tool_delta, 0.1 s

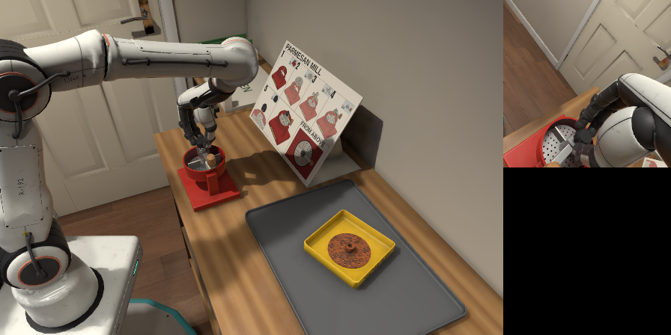R -159 610 817, -1 100 0, -73 0 68, 19, tips 21 45 176, 34 85 178, 9 85 177, -14 60 80, -31 59 72. Camera 786, -3 66 75, 100 4 0

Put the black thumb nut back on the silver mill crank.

R500500503500500500485t501511497i498493498m500494498r500500500l501500500
